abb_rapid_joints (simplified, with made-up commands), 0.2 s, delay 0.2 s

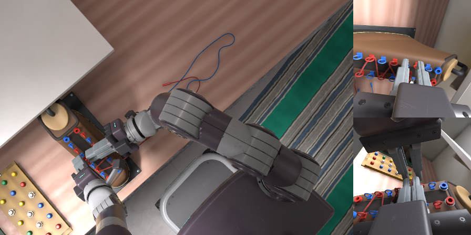R joints -17 49 16 108 -57 -75 -41, 451 124 1056, 30 93 -21, 70 -7 71, 6. L joints -5 -1 51 115 2 -30 89, 457 161 1055, 71 -6 -70, 70 -6 71, 16. Torso joints 803. Base. Camera 258 -5 2266, 8 -9 -99, -73 -69 0
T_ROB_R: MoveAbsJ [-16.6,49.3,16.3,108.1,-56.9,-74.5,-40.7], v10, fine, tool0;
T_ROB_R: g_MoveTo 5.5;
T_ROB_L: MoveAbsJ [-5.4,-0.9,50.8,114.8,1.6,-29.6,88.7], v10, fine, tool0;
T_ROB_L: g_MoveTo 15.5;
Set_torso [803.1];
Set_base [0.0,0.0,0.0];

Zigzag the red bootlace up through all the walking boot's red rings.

T_ROB_R: MoveAbsJ [-20.7,41.7,16.2,114.3,-43.5,-63.1,-43.1], v200, fine, tool0;
T_ROB_R: g_MoveTo 0.0;
T_ROB_L: MoveAbsJ [6.0,5.5,45.3,113.0,-36.6,-31.8,113.8], v300, fine, tool0;
